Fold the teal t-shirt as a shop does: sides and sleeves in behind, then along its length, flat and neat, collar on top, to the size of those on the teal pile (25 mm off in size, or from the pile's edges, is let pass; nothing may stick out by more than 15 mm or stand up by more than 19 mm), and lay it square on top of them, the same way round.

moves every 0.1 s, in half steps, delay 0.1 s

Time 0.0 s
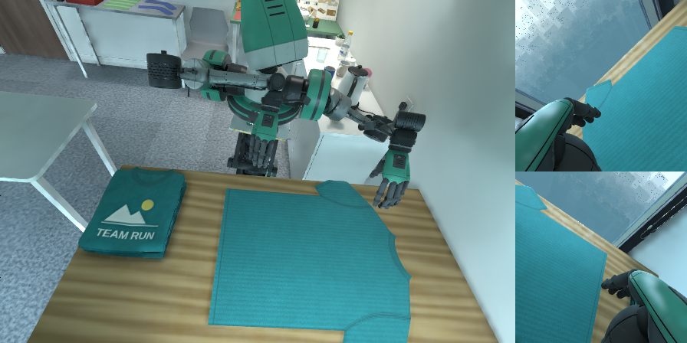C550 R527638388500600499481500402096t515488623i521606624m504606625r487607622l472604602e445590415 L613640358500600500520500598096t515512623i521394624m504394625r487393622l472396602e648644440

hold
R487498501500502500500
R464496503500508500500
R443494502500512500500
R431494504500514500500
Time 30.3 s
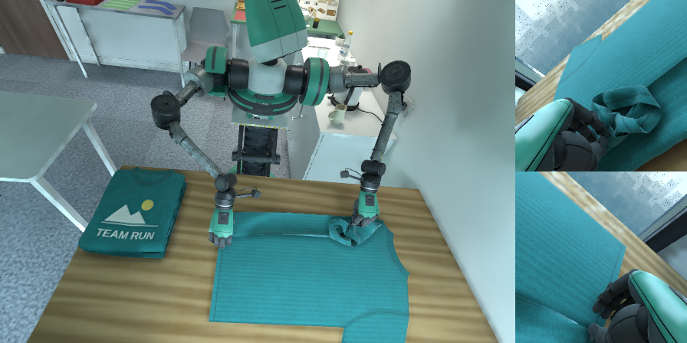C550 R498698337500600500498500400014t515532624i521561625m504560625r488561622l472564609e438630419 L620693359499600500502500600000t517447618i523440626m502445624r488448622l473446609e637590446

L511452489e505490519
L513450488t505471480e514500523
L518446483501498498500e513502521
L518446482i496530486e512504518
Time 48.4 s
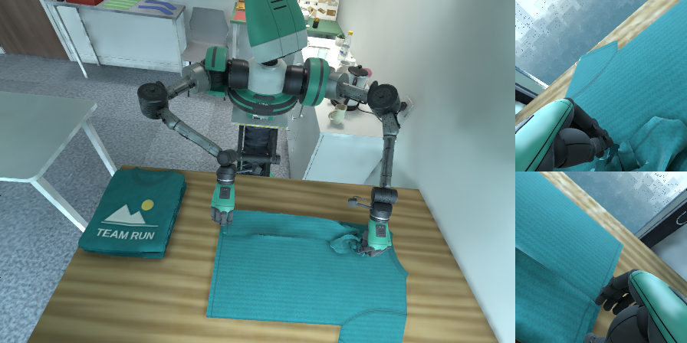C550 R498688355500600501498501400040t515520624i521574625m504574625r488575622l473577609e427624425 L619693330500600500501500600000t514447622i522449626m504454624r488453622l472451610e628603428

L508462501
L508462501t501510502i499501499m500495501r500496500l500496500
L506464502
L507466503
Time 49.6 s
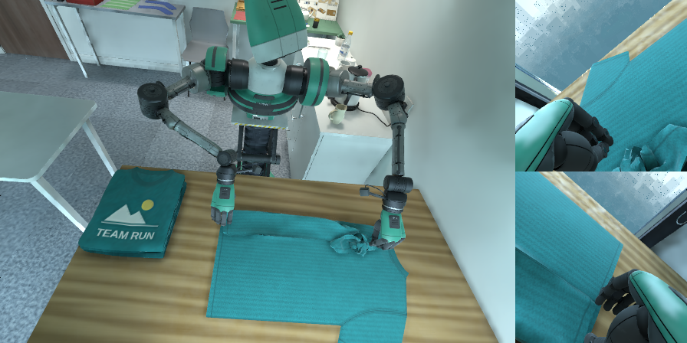C550 R498688355500600501498501400040t515520624i521574625m504574625r488575622l473577609e427624425 L622680330500600500502500600000t515453621i523447626m503454623r488449622l472447610e631599432

L496508498t499507502i500499501m499492503r500497500l500497500
L493512497t499512502i501495501m498489503r500494500l500495500
L491516496t498519501i501489500m499482503r500488500l500489500
L491520496t499509501i500494500m500493501r500495500l500495500
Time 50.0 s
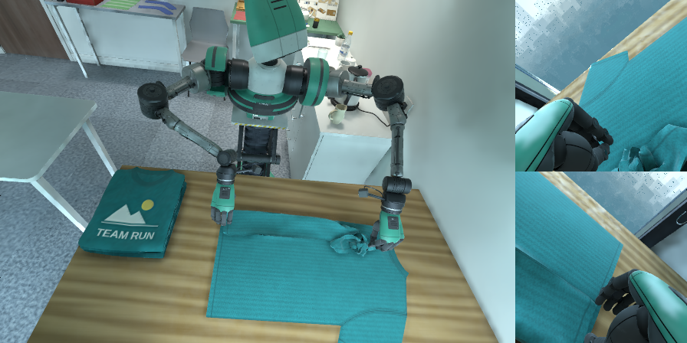C550 R498688355500600501498501400040t515520624i521574625m504574625r488575622l473577609e427624425 L621682330500600500502500600000t514460623i523446627m502446626r488445622l472443610e630600431

L493524497t500508500i499491499m500493499r500495500l500493500
L493524497t501502501i498497499m501498499r500498500l500497500
L493524497t501507500i499492499m501493499r500492500l500492500
L494526498t501507501i499493500m501493500r500491500l500492500
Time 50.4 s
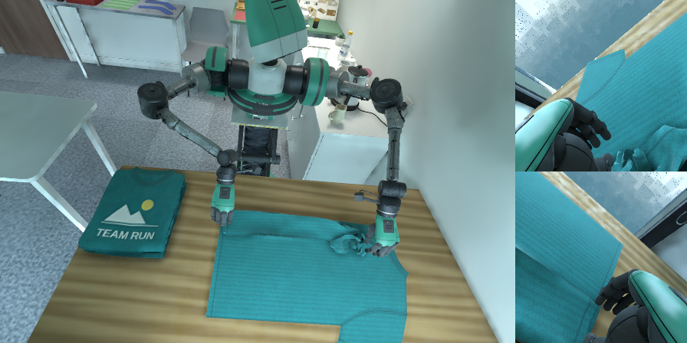C550 R498688355500600501498501400040t515520624i521574625m504574625r488575622l473577609e427624425 L620687329500600500502500600018t514470623i522437626m503437625r488438622l472435610e629602429

L495526496
L497528497i499498500
L498528499t501500501i499500499m501499500
L498528499e491510490
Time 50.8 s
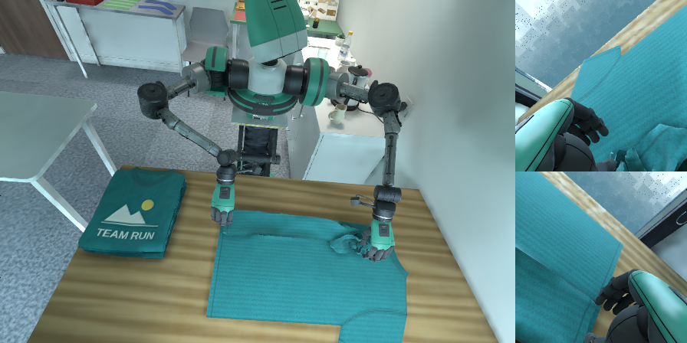C550 R498688355500600501498501400040t515520624i521574625m504574625r488575622l473577609e427624425 L619693328500600500502500600031t514476624i521430626m503431625r488430622l472428610e627605427

L498524499e491510490
L500522500e495512491
L500518500e497512492
L501520503e497512492
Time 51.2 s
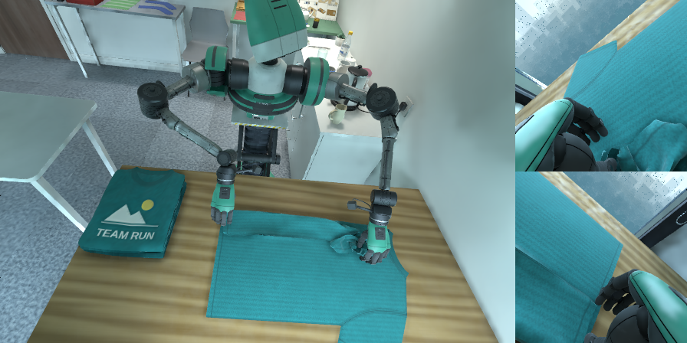C550 R498688355500600501498501400040t515520624i521574625m504574625r488575622l473577609e427624425 L619698328500600500502500600030t515476625i521431625m504431625r488430622l472428610e626608425

L500512500
L499510502
L499506502
hold
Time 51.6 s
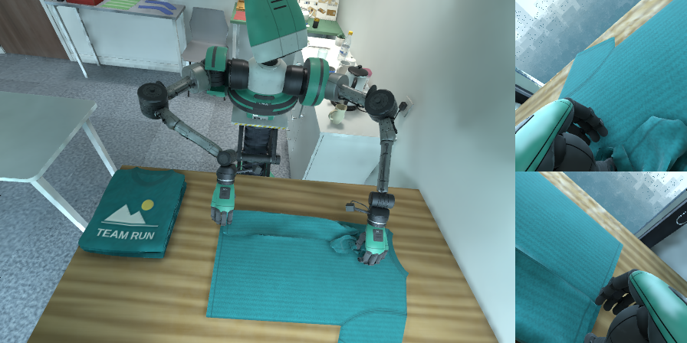C550 R498688355500600501498501400040t515520624i521574625m504574625r488575622l473577609e427624425 L619700328500600500501500600030t515476625i521431625m504431625r488430622l472428610e626608424

hold
L500502500t500500499
L500504500t500498499i500502500m500503500r500503500l500502500
L501504503t500495499m500501500r500506500l500506500
L500502504t501488498i500505499m500503499
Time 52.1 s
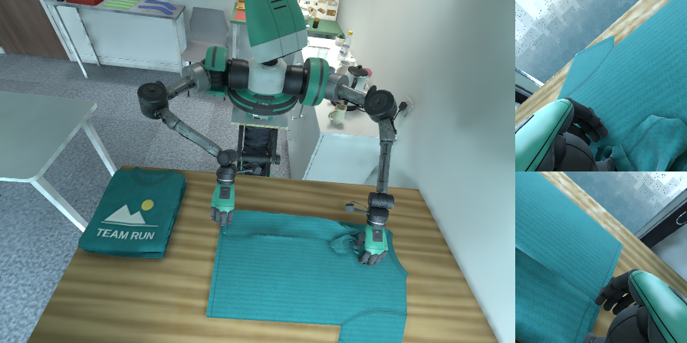C550 R498688355500600501498501400040t515520624i521574625m504574625r488575622l473577609e427624425 L619701328500600500501500600028t515475624i521432625m504432625r488431622l472429610e626609424

L500500504t500497500i500504500m500503500r500503500l501503500
L500500504t500498500i500502500m500502500r500503500l501503500
L500500504t501492498i500506499m500505499r500504500l500504500
L500500506t500499501i500503500m500504500
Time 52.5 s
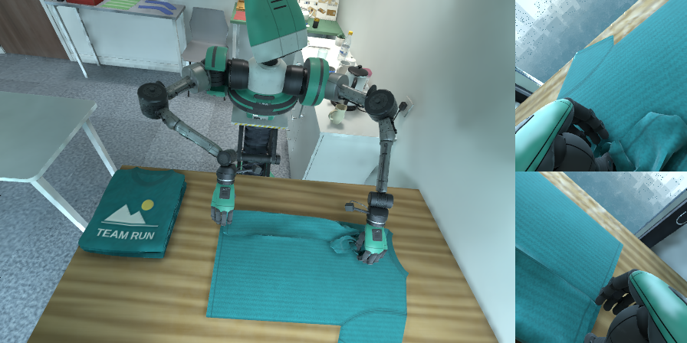C550 R498688355500600501498501400040t515520624i521574625m504574625r488575622l473577609e427624425 L619701329500600500501500600019t515469623i521435625m504435625r488436622l473434610e626608425

L500500506i500503500m500504500
L500500504t499501502i500502501m500504501r500504500l500504500
L500500504t499498500i500503500m500505500
L500500506t500497500i500504500m500505500r500506500l501505500
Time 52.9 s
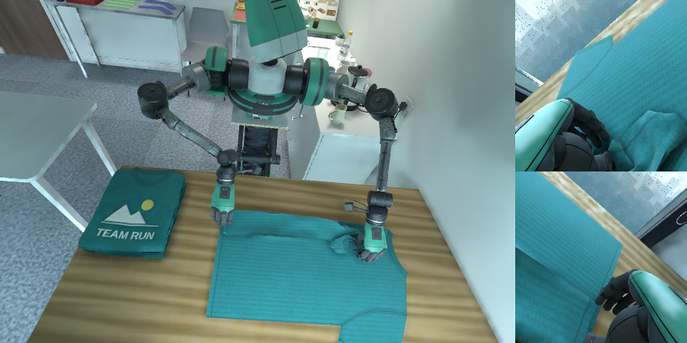C550 R498688355500600501498501400040t515520624i521574625m504574625r488575622l473577609e427624425 L619701330500600500501500600011t515466624i521440625m504440625r488441622l472439610e626607425

L500500506t500496500i500505500m500505500r500506499l501507499
L500500504m500505500r500506499
L501500503t500497501i500505500m500505500r500506500l500506500
Lt500496500i500505500m500506499r500505500l500505500
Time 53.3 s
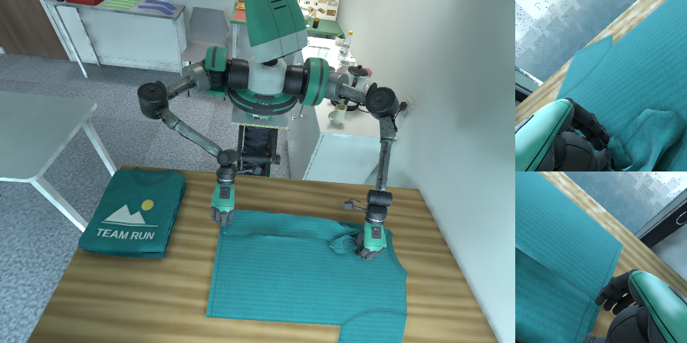C550 R498688355500600501498501400040t515520624i521574625m504574625r488575622l473577609e427624425 L619701331500600500501500600002t515462624i521444626m504445626r487448621l473446609e626606425

Lt500495500i500506500m500506500r500505500
Lt500493499i500507499m500507499l500503500
Lt500495499i500507498m500504499
L501502503t501483494i499510496m500506496
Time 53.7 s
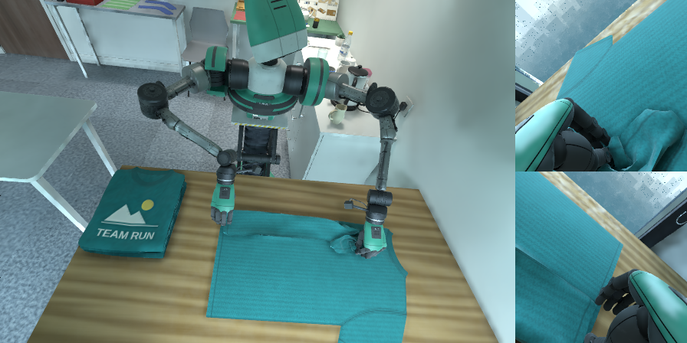C550 R498688355500600501498501400040t515520624i521574625m504574625r488575622l473577609e427624425 L619701331500600500501500600000t515463626i521447627m504448627r487453622l472451609e626606425

Lt502472489i498516494m501509495
Lt503466484i498519492m501511494
hold
hold
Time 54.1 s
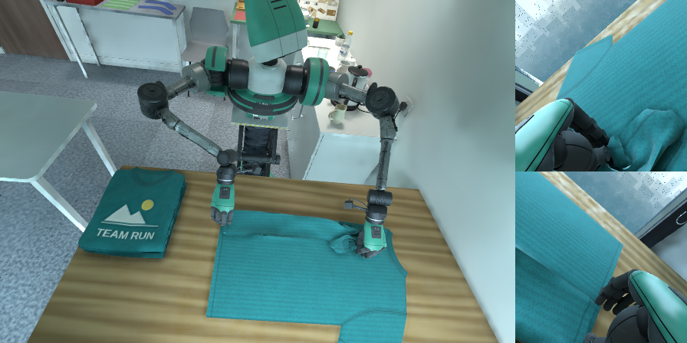C550 R498688355500600501498501400040t515520624i521574625m504574625r488575622l473577609e427624425 L619701331500600500501500600000t515461625i520447626m504448626r487453622l472451609e626606426

L502496501
L503490499
L503484499
L503478499
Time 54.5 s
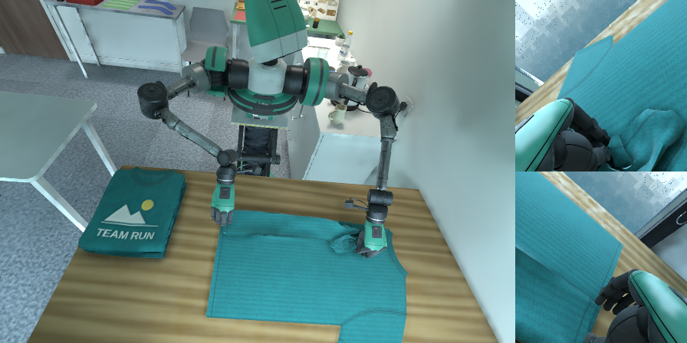C550 R498688355500600501498501400040t515520624i521574625m504574625r488575622l473577609e427624425 L619700331500600500501500600000t515461625i521447626m504449626r487453622l472451609e627606426

L503474499
L504474500
L504472500
L504472500
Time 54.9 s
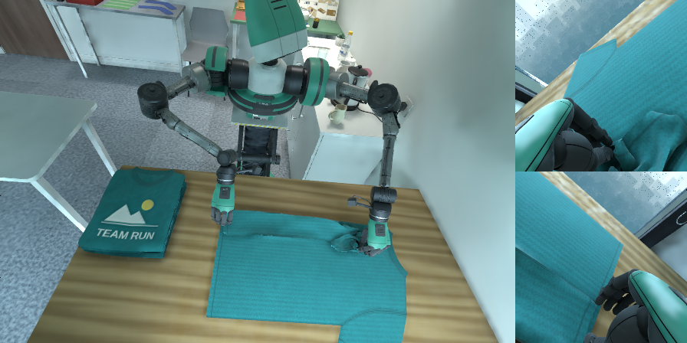C550 R498688355500600501498501400040t515520624i521574625m504574625r488575622l473577609e427624425 L620695331500600500502500600000t515461625i521447626m504449626r487453622l472451609e628603428

L504470500
L504472500
L504474500
L506474500
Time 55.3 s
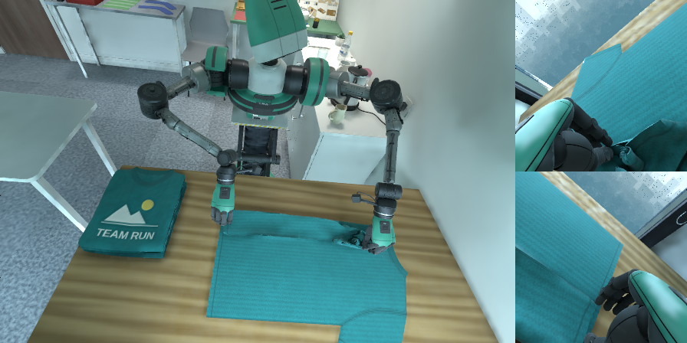C550 R498688355500600501498501400040t515520624i521574625m504574625r488575622l473577609e427624425 L621689331500600500502500600000t515461625i521447626m504449626r487453622l472451609e629602430

L506476500
L504482502
L502490501
hold
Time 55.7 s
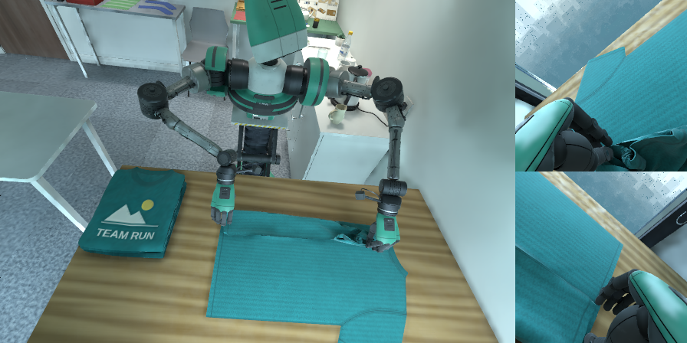C550 R498688355500600501498501400040t515520624i521574625m504574625r488575622l473577609e427624425 L622685331500600500502500600000t515461625i521447626m504449626r487453622l472451609e630600431

hold
hold
hold
L500498500
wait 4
L496494505
L492488510
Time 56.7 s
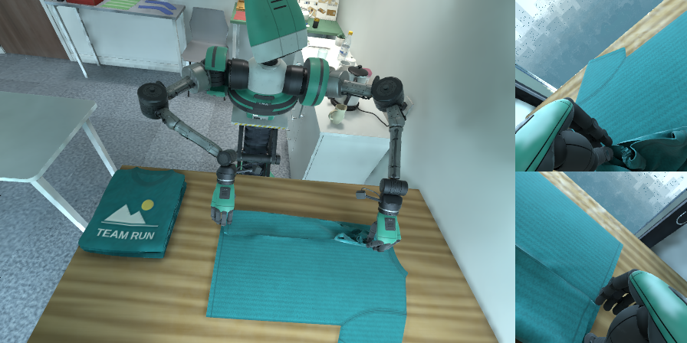C550 R498688355500600501498501400040t515520624i521574625m504574625r488575622l473577609e427624425 L622685331500600500502500600000t515461625i521447626m504449626r487453622l472451609e630600431

L488484514
L487480516
L487480521
L486478524
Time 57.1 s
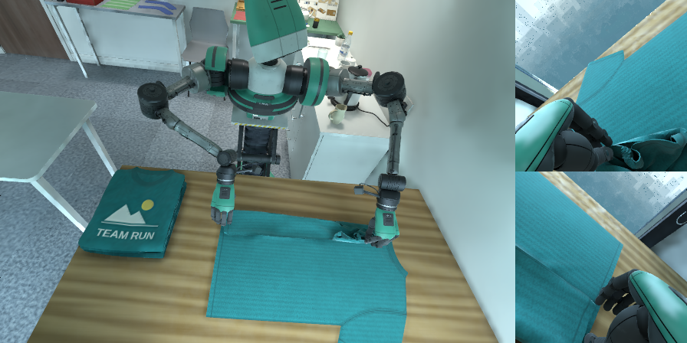C550 R498688355500600501498501400040t515520624i521574625m504574625r488575622l473577609e427624425 L619681334500600500502500600000t515461625i521447626m504449626r487453622l472451609e631595434

L487478527
L487478527
L489478528e512484524
L489480528e513486527
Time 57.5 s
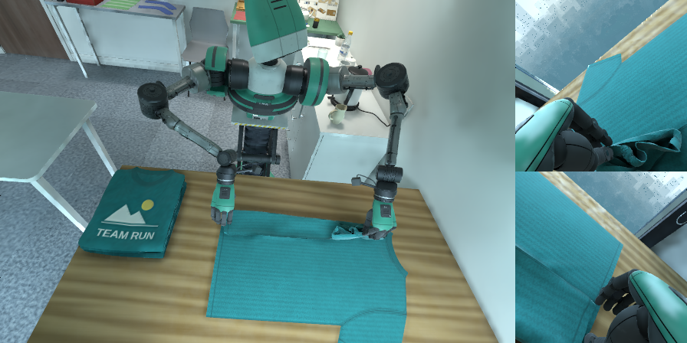C550 R498688355500600501498501400040t515520624i521574625m504574625r488575622l473577609e427624425 L617677340500600500502500600000t515461625i521447626m504449626r487453622l472451609e632590438

L490480529e511484526
L493482527e506482522
L492484525e505484519
R499500502 L495490522e504488517
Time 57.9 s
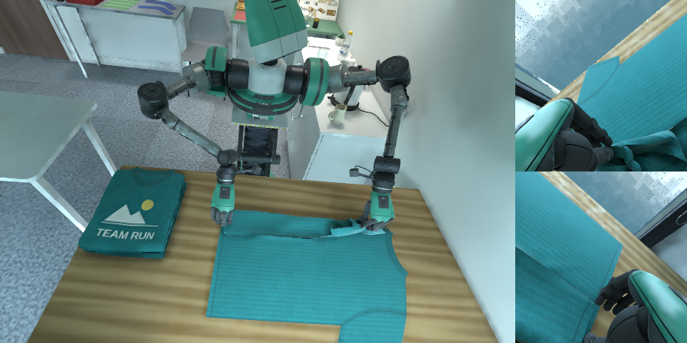C550 R498688355500600501498501400040t515520624i521574625m504574625r488575622l473577609e427623425 L615673345500600500502500600000t515461625i521447626m504449626r487453622l472451609e633587443

L497494514e503494510
Le501498503
hold
hold
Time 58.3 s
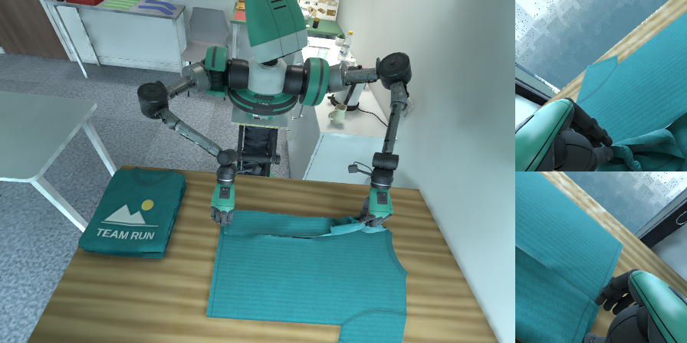C550 R498688355500600501498501400040t515520624i521574625m504574625r488575622l473577609e427623426 L615673347500600500502500600000t515461625i521447626m504449626r487453622l472451609e634586445

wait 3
L500498500
L499500497
L501502487
L502506479497500501500
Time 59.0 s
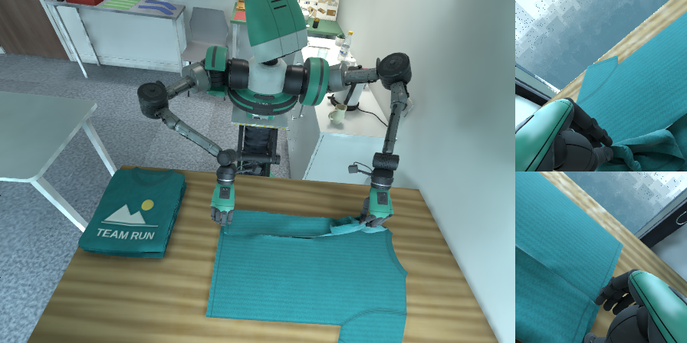C550 R498688355500600501498501400040t515520624i521574625m504574625r488575622l473577609e427623426 L615673346500600500502500600000t515461625i521447626m504449626r487453622l472451609e633586444

L502508473496500500500
L501510470496500500500
L503512467494500500500
L504514465494500500500
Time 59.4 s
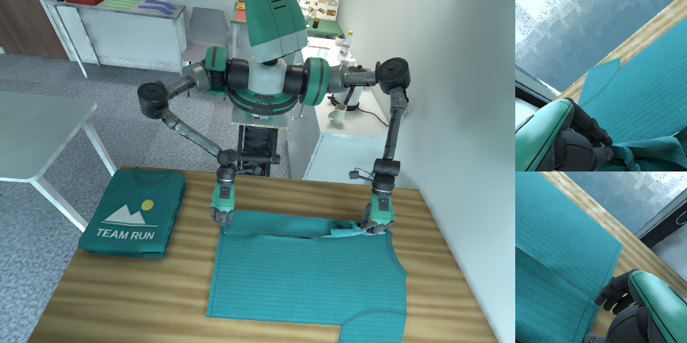C550 R498688355500600501498501400040t515520624i521574625m504574625r488575622l473577609e427623426 L615675340500600497502503600000t515461625i521447626m504449626r487453622l472451609e632589439

L504516465494500500500
L502518464494500500500
L503522467493500501500
L503524467491500501500
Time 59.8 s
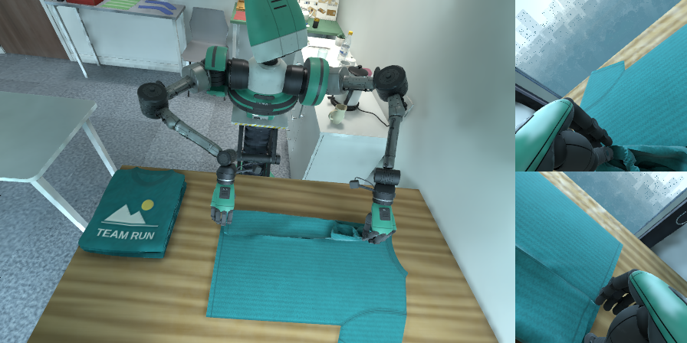C550 R498688355500600501498501400040t515520624i521574625m504574625r488575622l473577609e427623426 L616679332500600493502507600000t515461625i521447626m504449626r487453622l472451609e630594434

L504526469491500501500
L502526468492502499500
L505530472492500499500
L504532474491500501500
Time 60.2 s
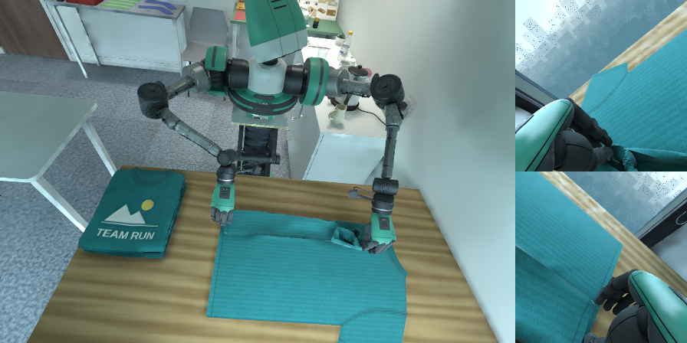C550 R498688355500600501498501400040t515520624i521574625m504574625r488575622l473577609e427623426 L616685326500599488502512599000t515461625i521447626m504449626r487453622l472451609e627599429

L503532477491500501500
L502530479494500500500
L502530484494500500500
L502528486
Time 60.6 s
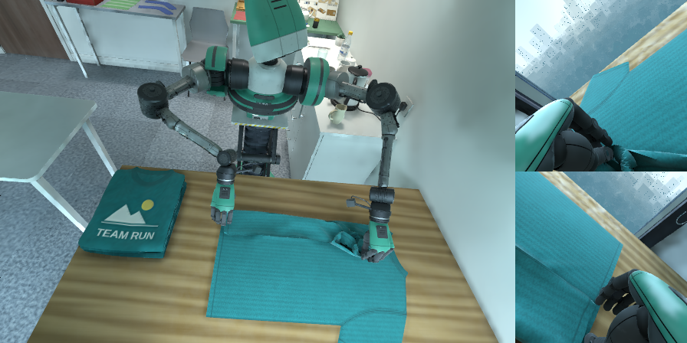C550 R498688355500600501498501400040t515520624i521574625m504574625r488575622l473577609e427623426 L617692321499599483502517599000t515461625i521447626m504449626r487453622l472451609e624604425

L503528488496500500500
L502526490496500500500
L501522492
L500516494496500498500
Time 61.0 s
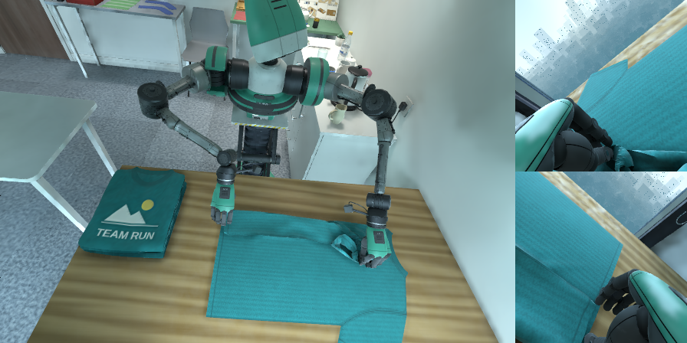C550 R498688355500600501498501400040t515520624i521574625m504574625r488575622l473577609e427623426 L617697319499598481502519598000t515461625i521447626m504449626r487453622l472451609e622607422

hold
hold
hold
hold
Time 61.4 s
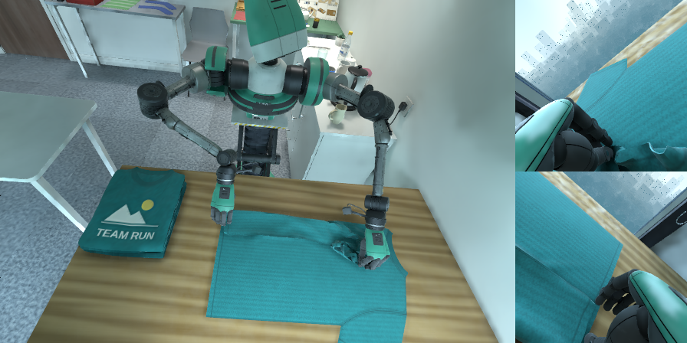C550 R498688355500600501498501400040t515520624i521574625m504574625r488575622l473577609e427623426 L617698319500598479502521598000t515461625i521447626m504449626r487453622l472451609e619607420

hold
L500500500
hold
hold
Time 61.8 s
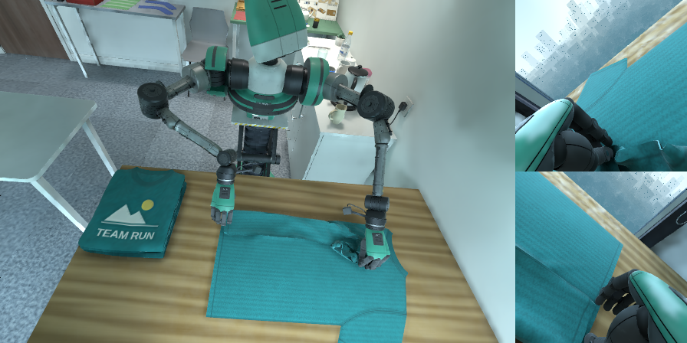C550 R498688355500600501498501400040t515520624i521574625m504574625r488575622l473577609e427623426 L617698319500598479502521598000t515461625i521447626m504449626r487453622l472451609e618606420

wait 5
Lt503473488i498515493m501507495r500498500l500498500
Lt501488495i499504498m500500498r500493500l500493500
Lt500501499i500497499m500494499r500492499l499490501
Lt500504499i501496499m500494499r500491500l500491500
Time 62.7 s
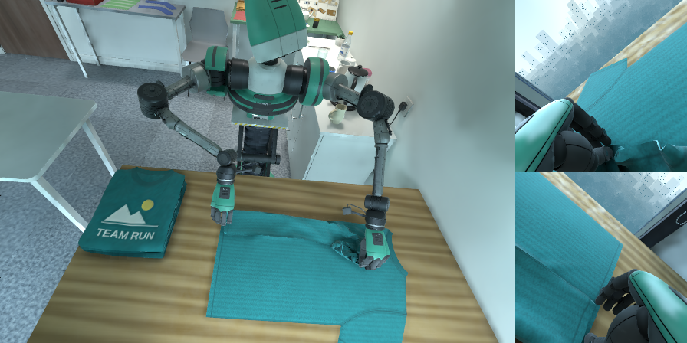C550 R498688355500600501498501400040t515520624i521574625m504574625r488575622l473577609e427623426 L617698319500598479502521598000t515461625i520445626m504446626r487448621l472446610e618606420

Lt500505500i501496499m500495500r500493500
Lt500504500l501497499
Lt500502500i500499500m500499500
Lt500502500i500499500m500499500r500498500l500497500
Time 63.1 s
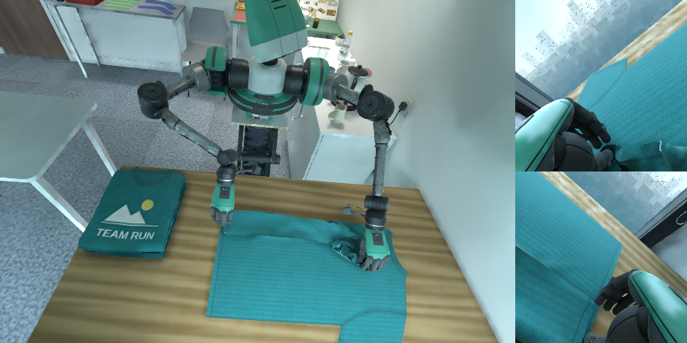C550 R498688355500600501498501400040t515520624i521574625m504574625r488575622l473577609e427623426 L617698319500598479502521598009t515465624i521441625m504441625r487441621l473440609e618606420

L501500498t500504500i500496500m500497500r500496500l500495500
Lt500502500i500498500m500498500r500498500l500498500
L502498496t500505500i500494500m500494500r500494500l500494500
L500494496t500501500i500499500m500498500r500498500l500499500
L500490494t500506500i500494500m500494500r500494500l500494500
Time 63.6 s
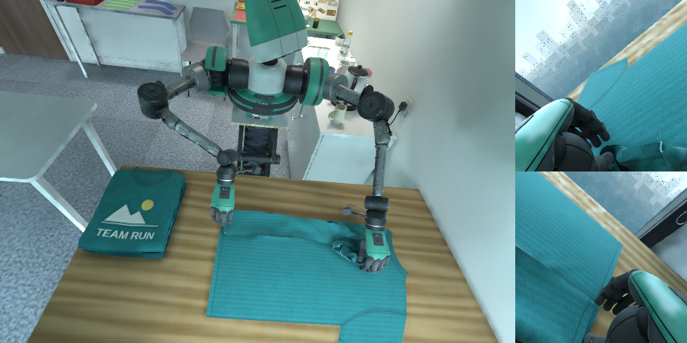C550 R498688355500600501498501400040t515520624i521574625m504574625r488575622l473577609e427623426 L617698318500598479502521598017t515469624i521437625m504437625r487437621l472435609e620608421

L498484495i500496500
L502474496
L503466499
L512460503
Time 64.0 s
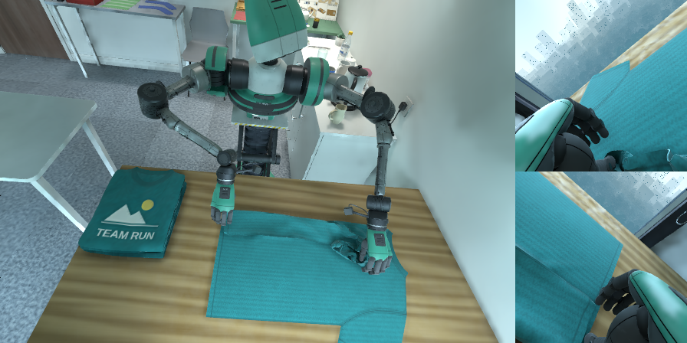C550 R498688355500600501498501400040t515520624i521574625m504574625r488575622l473577609e427623426 L617694317500598479502521598026t515474624i521433625m504432625r487432621l472430609e624608423

L520456508
L534456512
L542460513
L550466514
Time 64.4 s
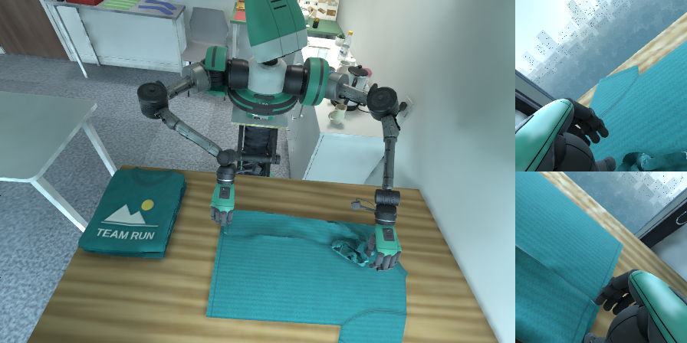C550 R498688355500600501498501400040t515520624i521574625m504574625r488575622l473577609e427623426 L622686318500598479502521598026t515474624i521433625m504432625r487432621l472430609e630607429

L555472514
L553480513
L545488512
L529494508
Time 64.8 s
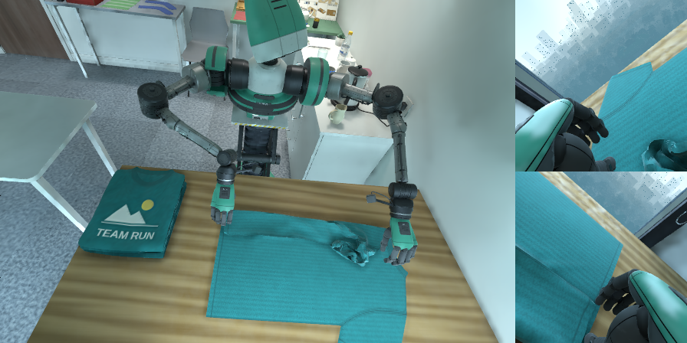C550 R498688355500600501498501400040t515520624i521574625m504574625r488575622l473577609e427623426 L633681321499598479502521598026t515474624i521433625m504432625r487432621l472430609e637610435

hold
hold
hold
hold
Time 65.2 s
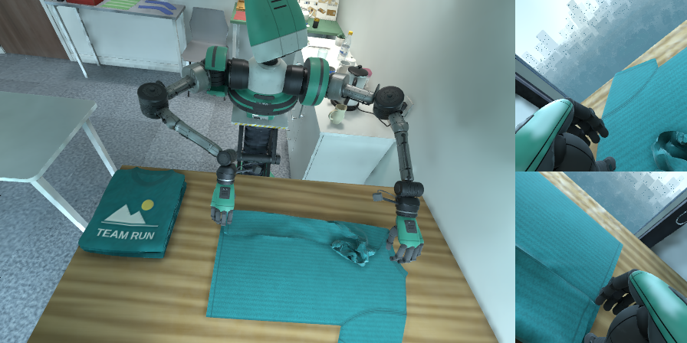C550 R498688355500600501498501400040t515520624i521574625m504574625r488575622l473577609e427623426 L636680322499598479502521598026t515474624i521433625m504432625r487432621l472430609e637611435

hold
R500500504 L498500504 B501500500
R499500508 L497500507 B503501500
R497500514 L497500512 B506502500
R496500516 L498500516 B509502500
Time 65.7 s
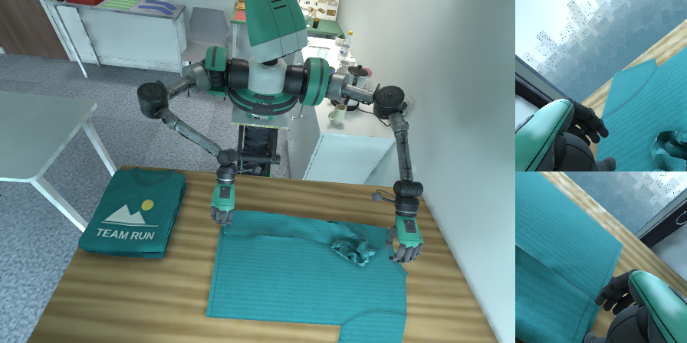C550 R498688356500600501498501400040t515520624i521574625m504574625r488575622l473577609e426623425 L635680322500598479502521598026t515474624i521433625m504432625r487432621l472430609e638610435

R496500520 L495500522 B511502500
R494500526 L494500526 B513503500
R494500530 L492500529e508478518 B515504500
R493498532 L493500532e508478518 B515504500
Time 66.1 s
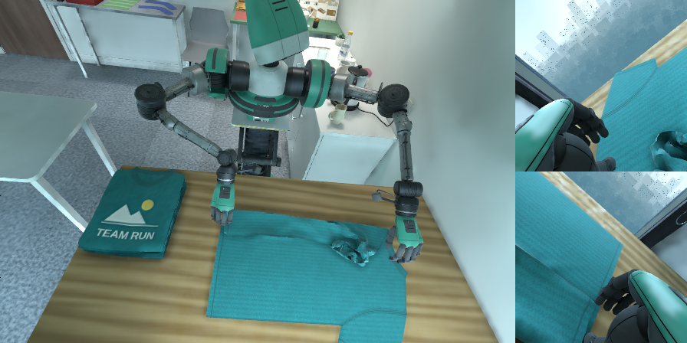C550 R498688356500600500498500400040t515520624i521574625m504574625r488575622l473577609e425623422 L635680322500598479502521598026t515474624i521433625m504432625r487432621l472430609e641606433

R496500531 L494500530e509480521 B515503500
R494500530 L493500532e509482521 B515503499
R494498530 L492496531e508484518 B515503500
R492500525 L491500527502500501500e506486518 B513503500
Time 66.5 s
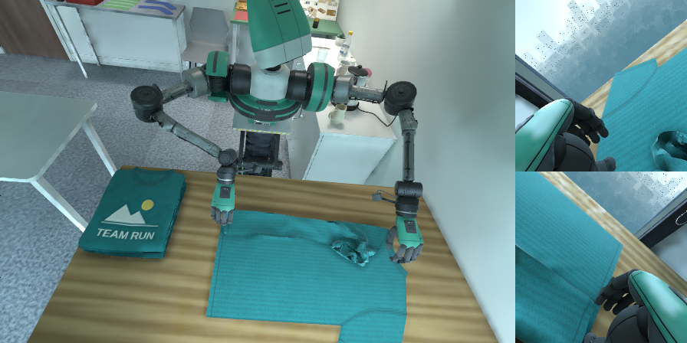C550 R498688355500600500498500400040t515520624i521574625m504574625r488575622l473577609e423623419 L635680322500598479502521598026t515474624i521433625m504432625r487432621l472430609e644602431

R496498520 L495500522 B511503500
R498500516 L497500518 B508502499
R498500514 L499498513 B505501500
L499498508 B503500500
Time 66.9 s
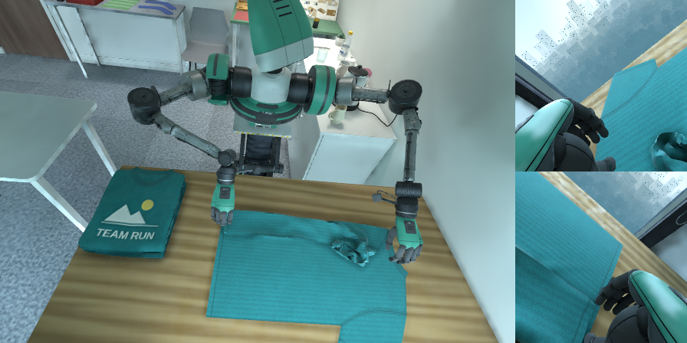C550 R498688355500600501498501400040t515520624i521574625m504574625r488575622l473577609e422623417 L635680321500598480502520598026t515474624i521433625m504432625r487432621l472430609e646601430

R498498504
hold
hold
hold
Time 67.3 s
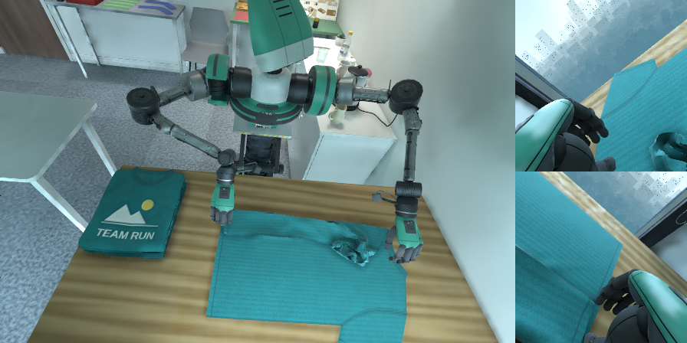C550 R498688355500600501498501400040t515520624i521574625m504574625r488575622l473577609e422623417 L635680321500598480502520598026t515474624i521433625m504432625r487432621l472430609e646601430

hold
L491500501503500499500
L480500501506500500500
L472500499509500499500
L468502500511500500500r500499500l500499500
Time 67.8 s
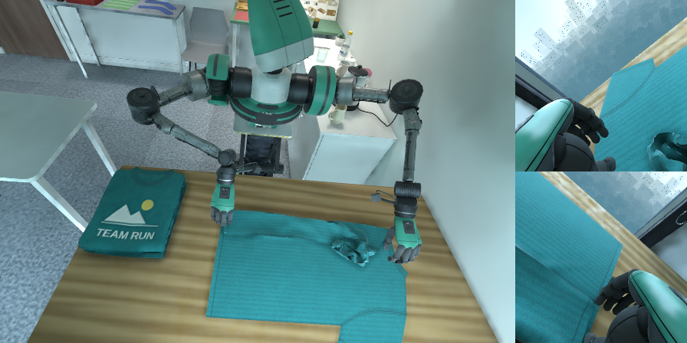C550 R498688355500600501498501400040t515520624i521574625m504574625r488575622l473577609e422623417 L633680322499598482502518598026t515474624i521433625m504432625r487432621l472430609e645600429

L465504501511500500500
L464506503511500500500
L463508500513500501500
L461510499513500499500t501501500i500499500m500499500
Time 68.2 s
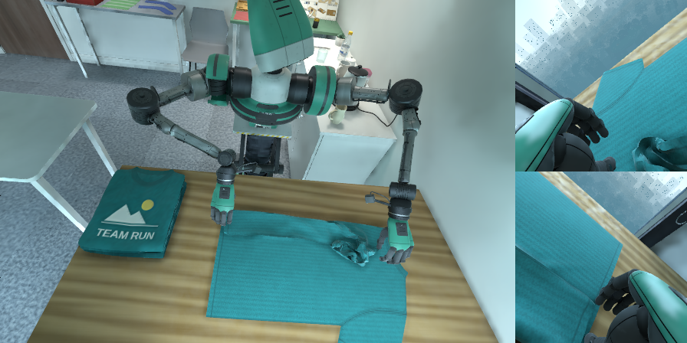C550 R498688355500600501498501400040t515520624i521574625m504574625r488575622l473577609e422623417 L626681322500600490502510599027t514474624i521433625m504432625r487431621l472429609e641598425

L463512500513500499500
L463514500512500498500
L464522503509500499500
L464528503
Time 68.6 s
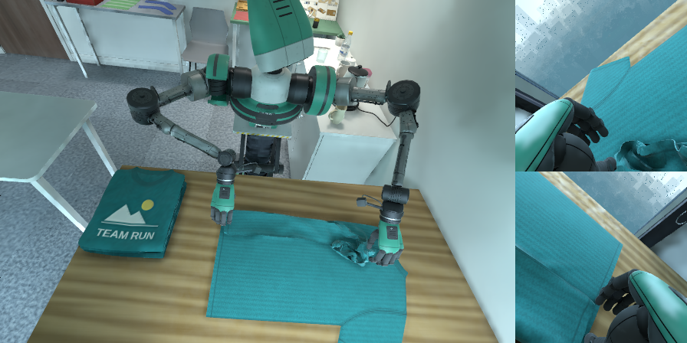C550 R498688355500600501498501400040t515520624i521574625m504574625r488575622l473577609e422623417 L618685322501600499502501600028t515475624i521432625m504431625r487431621l472429609e637597419

L471532503
L481534503
L493530501
L497524501
